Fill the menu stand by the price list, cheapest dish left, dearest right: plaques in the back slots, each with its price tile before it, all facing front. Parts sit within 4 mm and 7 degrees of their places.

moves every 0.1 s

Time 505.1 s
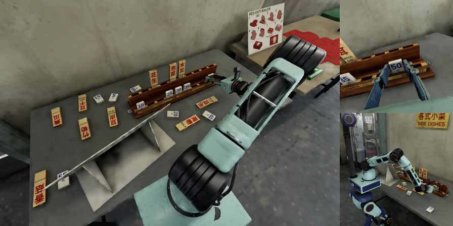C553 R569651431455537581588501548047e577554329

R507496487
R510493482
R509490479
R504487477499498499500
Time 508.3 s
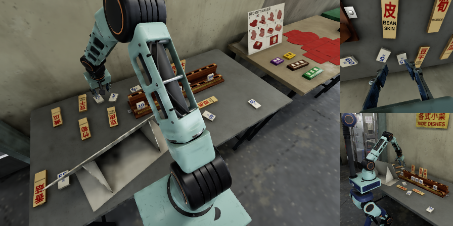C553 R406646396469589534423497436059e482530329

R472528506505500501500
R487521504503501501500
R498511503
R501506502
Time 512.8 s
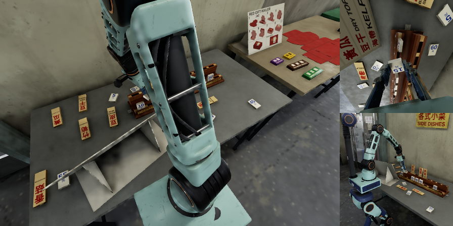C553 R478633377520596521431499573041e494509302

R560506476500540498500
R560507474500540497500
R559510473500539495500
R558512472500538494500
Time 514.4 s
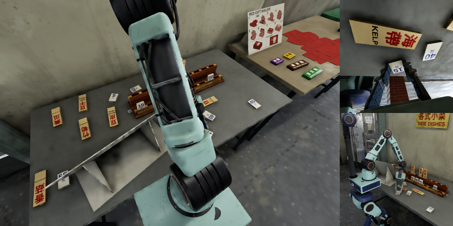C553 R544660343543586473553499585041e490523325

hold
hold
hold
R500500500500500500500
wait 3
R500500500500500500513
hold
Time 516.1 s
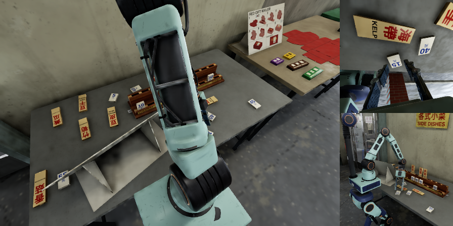C553 R545654343542587475553499585054e494518320

R513493512515500516500
R510498515517499519500
R504500515517499519500
R501501514514499517500
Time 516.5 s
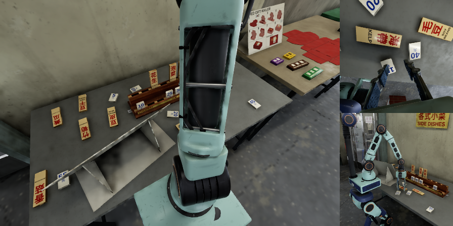C553 R549653349514599500554492584054e514509310

R499501511512498515500
R497501509511498514500
R496500507510499513500
R495499507510499514500
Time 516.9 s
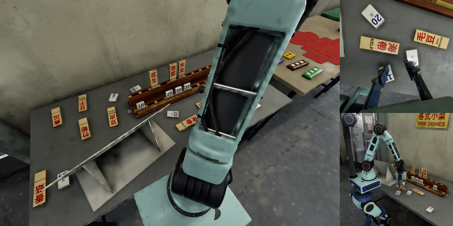C553 R547653353495599515554490584054e530507304

R495499506510498515500
R495499504511497516500
R492498503512497518500e542508487
R492496501513497521505
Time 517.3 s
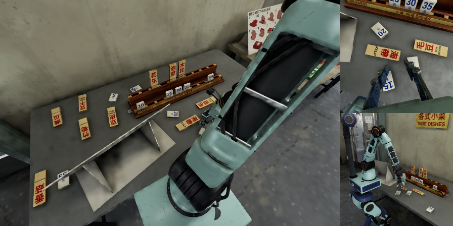C553 R545652355474592528554489584054e547509299

R493493497515497526500
R497491490516497530500
R504489481516497532500
R511491472513497530500
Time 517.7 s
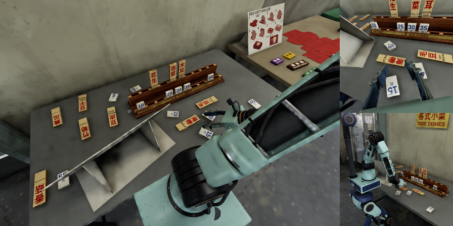C553 R545648349436562546554493584059e571520291

R518498466509498524500
R521505466504498518500e542538477
R516509476e528528478
R509510487499499503500e516517483
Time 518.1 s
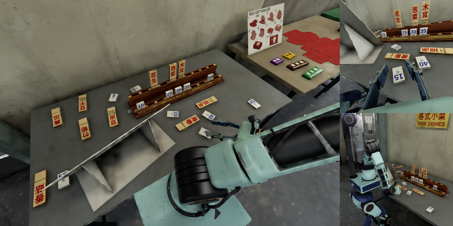C553 R552650338425544549554499584059e588535282

R503507494e508509489
R501503498e504505493
R501501499
hold
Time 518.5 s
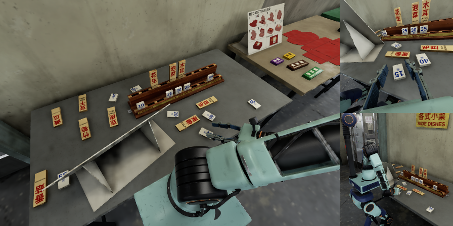C553 R553651337424544548553499585059e591537278

hold
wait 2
R497510501500499501500e508512497
R496520501e515522493
R498523501500499501500e517525489
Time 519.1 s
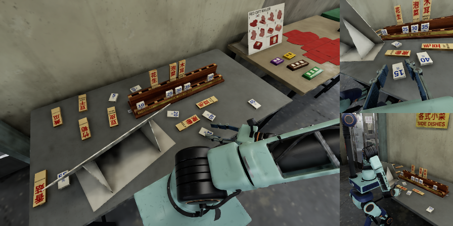C553 R552655337423544547553500585059e594542276

R499519500e514522487
R500513500e509516489
R500508500e505509491
R500504500
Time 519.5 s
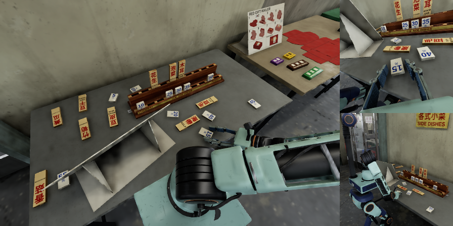C553 R552661337423543547552500585059e598550272

hold
hold
R500500500500500499471
hold
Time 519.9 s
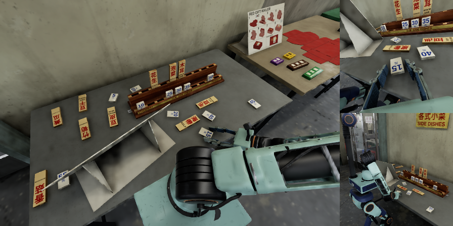C553 R552662337423544547552500585057e598550272

hold
hold
hold
hold
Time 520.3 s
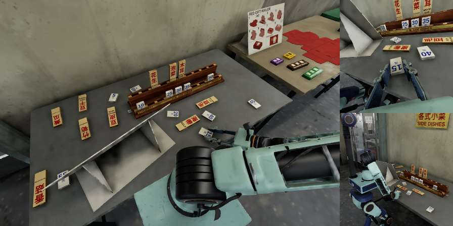C553 R552662337423544547552500585041e598550272

hold
hold
R500496500
R500492500
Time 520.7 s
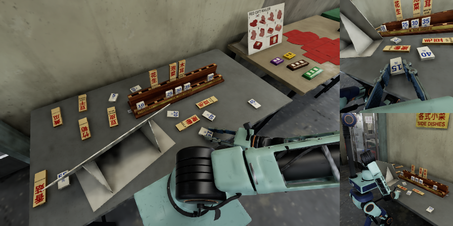C553 R552661337423544547552500585041e598549272

R499487500
R495483500500497500500
R482481501502485497500
R468483502504473494500
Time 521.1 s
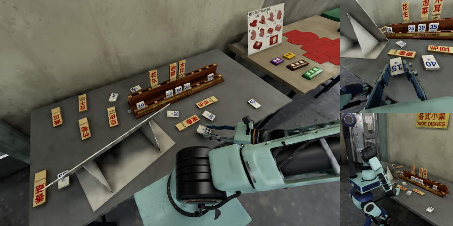C553 R547654338419546536539496592040e594543275

R463487502505464492500
R464490502506460490500
R468493505507460488500
R471495507509461487500
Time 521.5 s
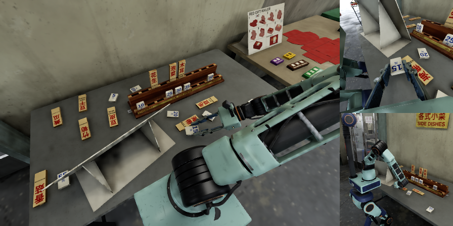C553 R532650339419558492480485597041e585536295

R474495509511461488500
R476495512513461489500
R477496515514461489500
R478496519516462490500e475493524
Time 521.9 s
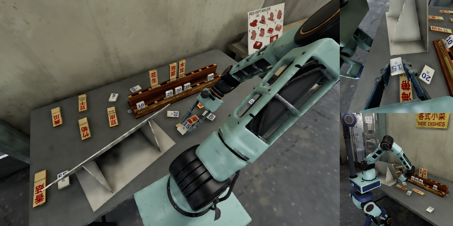C553 R522648345445575464427477565040e571530311

R477495522517463493500e485500518
R476494525518463495500e486501517
R473494528519463496500e491506517
R470493532521464498500e496509515
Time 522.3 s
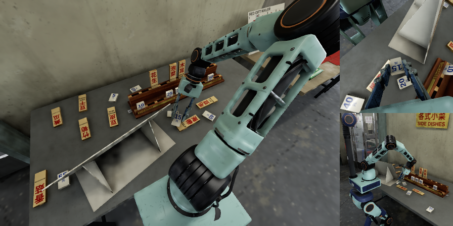C553 R511645356473589463404474508040e565530320

R465492536523466500500e497510514
R460490538525468501500e496509514
R454488539526477501500e491501510
R451487539527487502500e481489504
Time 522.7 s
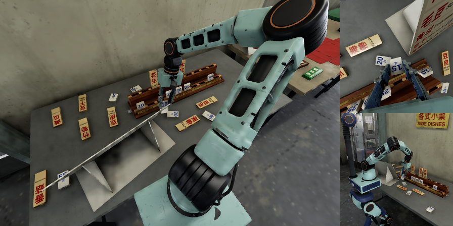C553 R493641373483598489410481461041e562534326

R451489533526495502500e472480499
R455491525523498502500e467477496
R469496516515500502500
R485501507507500501500
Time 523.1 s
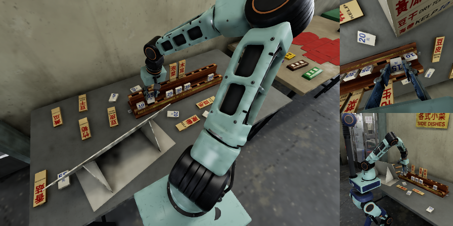C553 R477638383482597516412492453041e550526326

R497504502
R500503501
hold
hold
hold
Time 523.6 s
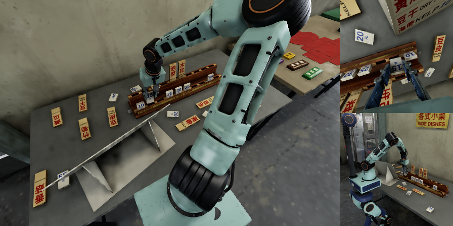C553 R476639383482597517412492453041e549526326

hold
hold
R501505500
R501510501
R500512501
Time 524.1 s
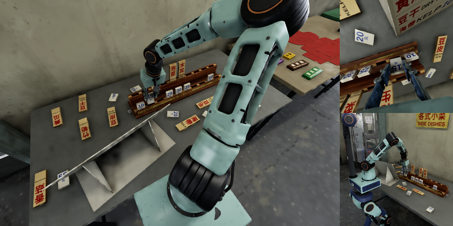C553 R477641383482597516412492453041e549526327

R500510501501501500500
R501507504
R501504506501500500500
R501504503506499500500
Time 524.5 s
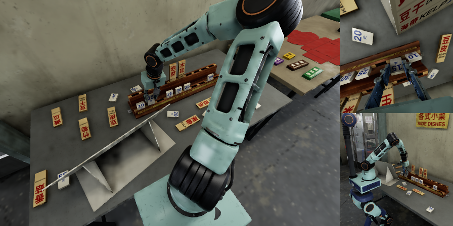C553 R477645385482597517412492453041e548528329

R501505497513499500500
R502506496516500501500
R502507496513501501500
R502506497508501501500e473486489
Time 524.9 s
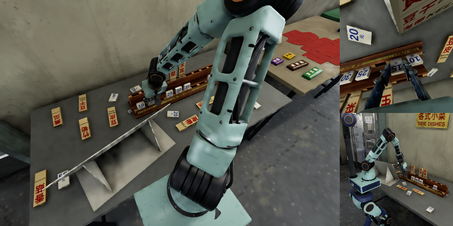C553 R477647383479591535412499452041e536517321

R501507498505500501500e486495496
R501506498e494499501
R501504499e498501502
hold
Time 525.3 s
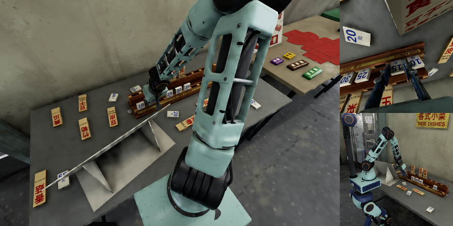C553 R477649381478589539413500451040e533516321

hold
hold
R501500499500500500510
R501500499500500500506
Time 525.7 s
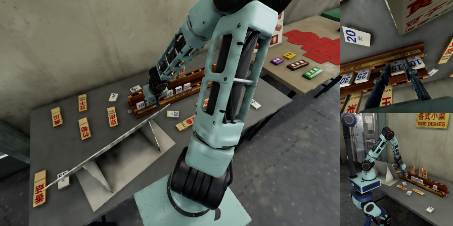C553 R478650381478589539413500451043e533516321

hold
R499500500
R500499499
R501497497
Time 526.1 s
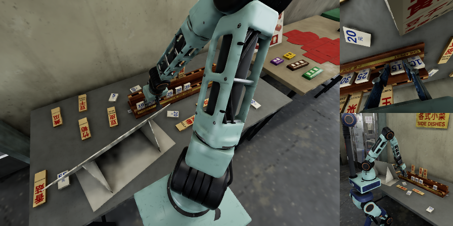C553 R477650381478589539413500451047e533516320

R503492494
R506486490
R510480488500505500500
R515476491500512499500
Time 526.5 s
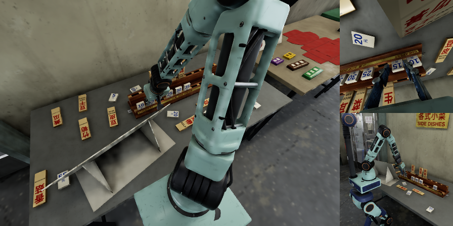C553 R480644377479589540411500454047e530510311

R520476494501523498512
R525479497501534497500
R528481500502540497500
R529484500503542497500
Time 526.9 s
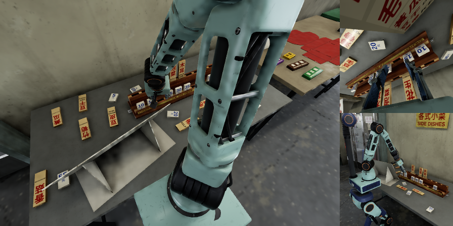C553 R491634376502589546400504498059e522504298

R529487498503543496500
R528489496502543496500
R527491495502543496500e498508524
R526493493502543495500
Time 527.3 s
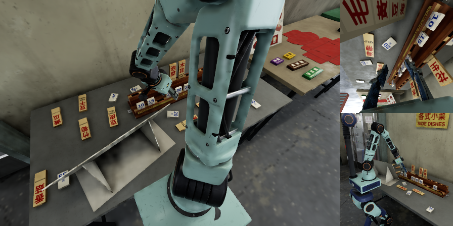C553 R503629374534586537418507557059e519505302

R525495491501544495500
R522497490501543495500
R521498489500542495500
R520499489499542494500
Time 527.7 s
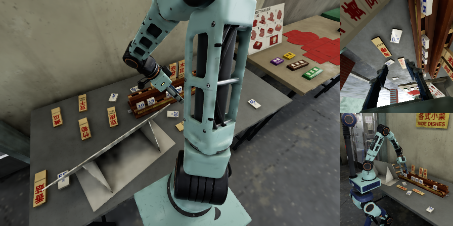C553 R512627370556583508470510595059e518511315

R518501488499543495500e503520532
R516502487499542495500e506519528
R515503487499542495500e507519525
R512504487499542495500e509518523
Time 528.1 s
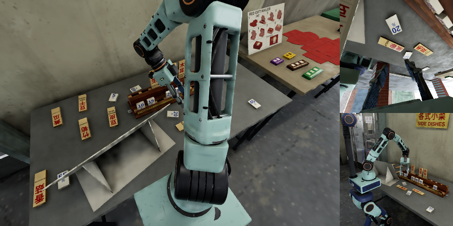C553 R519628364555578470534512593059e520519327

R510505488498542496500
R509507488497542496500
R507508489497542496500
R506509490497542496500
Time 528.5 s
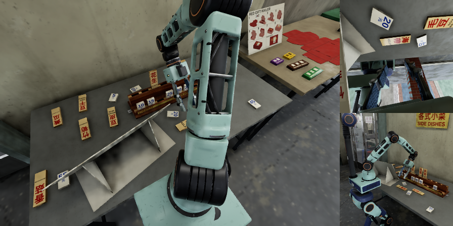C553 R523630359531573439583510555059e526526334

R505511492497542497500
R504513493496543498500
R503513494496542498500e530511502
R503515495496542498500
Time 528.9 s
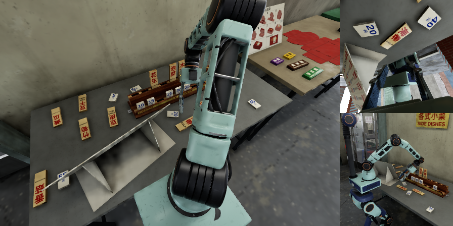C553 R525635356496570428600508501059e536531337

R503518497496542498500
R503521499496542499500
R503525501496541500500
R503530502496539500500
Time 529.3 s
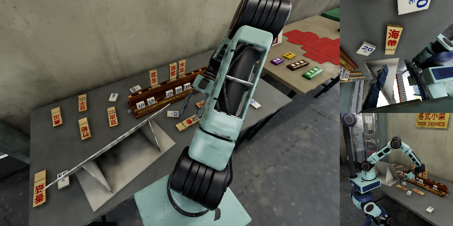C553 R526645355450565443576503436059e549535335

R503529502497531499500
R502524501499519499500
R501516501500509500500
R501510501
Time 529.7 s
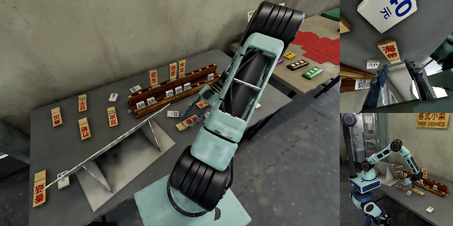C553 R526654355435564459553500415059e556539335

hold
R500501500501500499500
hold
hold
